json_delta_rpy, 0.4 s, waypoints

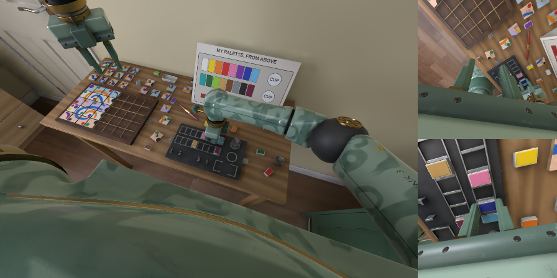R 411 91 29, 1 0 -100, 100 0 1, 29. L 393 411 296, -1 0 -100, 65 -76 0, 44. Base. Camera 118 21 583, 44 15 -88, 31 -95 0

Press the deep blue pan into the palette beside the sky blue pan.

{"right": {"position": {"x": 0.4, "y": 0.2, "z": 2.5}, "rotation": {"roll": -0.1, "pitch": 0.0, "yaw": 0.1}, "grip": 0.35}, "left": {"position": {"x": -0.9, "y": -0.3, "z": 0.7}, "rotation": {"roll": 0.0, "pitch": -0.1, "yaw": 0.0}}, "base": {"forward": -0.1, "left": 0.0, "turn_left": 0.0}}
